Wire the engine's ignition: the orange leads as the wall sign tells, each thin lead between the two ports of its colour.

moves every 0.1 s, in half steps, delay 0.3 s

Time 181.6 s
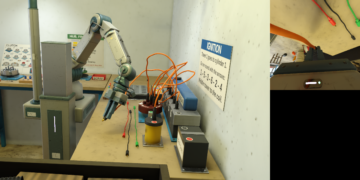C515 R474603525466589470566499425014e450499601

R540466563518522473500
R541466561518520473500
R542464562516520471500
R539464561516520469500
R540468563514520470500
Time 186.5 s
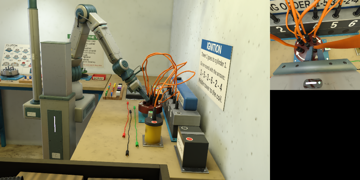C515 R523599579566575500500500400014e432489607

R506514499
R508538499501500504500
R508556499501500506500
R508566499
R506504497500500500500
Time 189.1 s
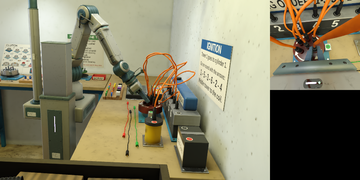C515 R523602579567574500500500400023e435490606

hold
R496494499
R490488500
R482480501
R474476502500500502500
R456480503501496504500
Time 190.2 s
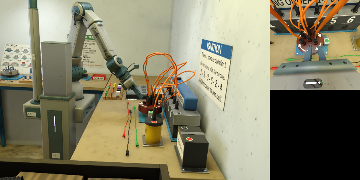C515 R510596581562578504507499400020e424485613

R480502556493468523500
R492502558493468523500
R501504559491468522500
R507504560491470522500
R511504563489470522500
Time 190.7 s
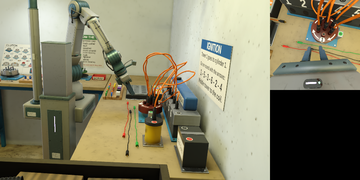C515 R501595595542589515535499406027e420483620

R517504562489468520500
R519506562487468518500
R519506562487470518500
R522504563486470516500
R524504563484468517500
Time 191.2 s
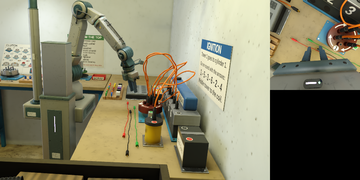C515 R504597611520597514561499420027e426484623

R526506563482468515500
R526506565482470513500
R526504565482470513500e545516517
R526504563482470513500
R527506561481470511500
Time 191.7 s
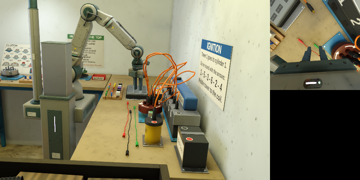C515 R510598629503600502581499441027e437487628

R526506563481468509500
R525506561479468507500
R525506559479470507500
R525508559479470505500
R525510557479470505500
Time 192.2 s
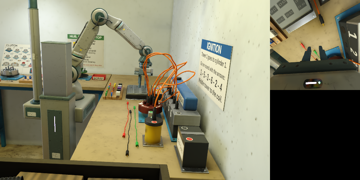C515 R517599645495599484594499467027e449492635

R524510555478470503500
R526510551478468501500
R523512547478468501500
R522514541478470499500
R521518535477470497500
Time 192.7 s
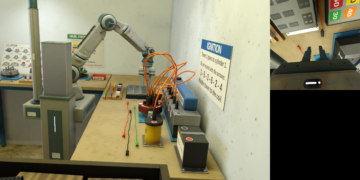C515 R524602661499593463600499495027e458500648

R518520528479472497500
R515520518483476496500
R511518506485480496500
R506516499490484498500
R504514497494490499500
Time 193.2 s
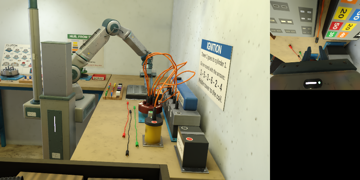C515 R529607669512584447598500521027e462506659

hold
R500502500498498498500
hold
hold
hold
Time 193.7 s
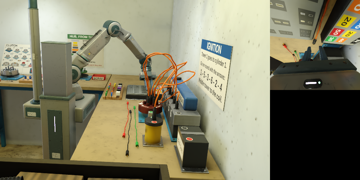C515 R530610669518581443596500529027e463508661

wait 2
R502514490502498502500
R505528477502496502500
R509544464500496502500
R510550462500496500500e523516489
R509546464500496500500
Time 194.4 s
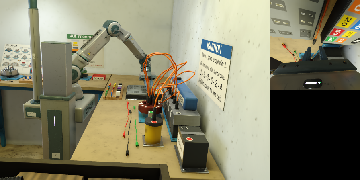C515 R530611668518581444595500530027e463508661

R508536471502496500500
R505526479
R504522483500500500500
R504516489
R503510495
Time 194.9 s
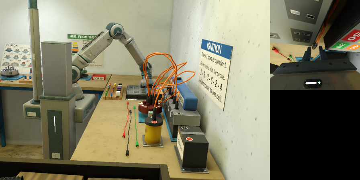C515 R532622659519581445594500534027e468511659

R502504498
hold
hold
R502504500500500500473
hold
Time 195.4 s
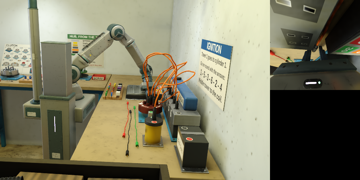C515 R533625657520581445594500534027e469513658

hold
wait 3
R490488500502502502500
R480468499507506503500
R473442496513512504500
R473426494519518505500
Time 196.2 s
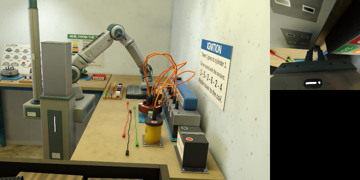C515 R533625657519581445594500533014e469512658

R479424495523522507500
R487430496527526506500
R499440494527526506500
R503446491527526504500
R507452491527526502500
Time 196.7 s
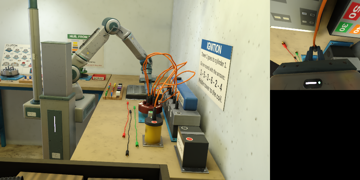C515 R527609656509590456598500519014e460501647

R509456491526526500500
R510460488526526500500
R512462488526526498500
R510466488528526496500e488488461
R510468488527526494500
